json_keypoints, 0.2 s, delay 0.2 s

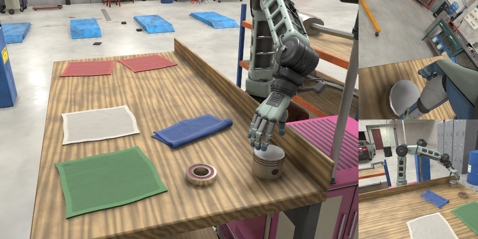R 509 439 980, 0 0 -100, 86 52 0, 81, tips 13 -11 103, 18 88 105, 3 90 105, -11 90 102, -24 87 86. Camera 944 1111 1410, -25 -87 -44, -96 28 -1
{"arm": {"points": [508.4, 439.3, 1099.7, 465.7, 412.8, 979.7, 551.9, 464.6, 979.8], "thumb": [12.7, -10.8, 103.1], "index": [17.6, 88.0, 104.6], "middle": [3.1, 89.8, 105.2], "ring": [-10.8, 90.2, 102.3], "little": [-24.0, 87.4, 86.1]}}

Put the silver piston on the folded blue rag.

{"arm": {"points": [509.7, 440.4, 1063.7, 466.9, 413.8, 943.7, 553.1, 465.7, 943.7], "thumb": [12.6, -10.4, 103.2], "index": [17.6, 89.5, 104.5], "middle": [3.2, 90.0, 105.2], "ring": [-10.8, 89.8, 102.3], "little": [-23.9, 87.6, 86.1]}}
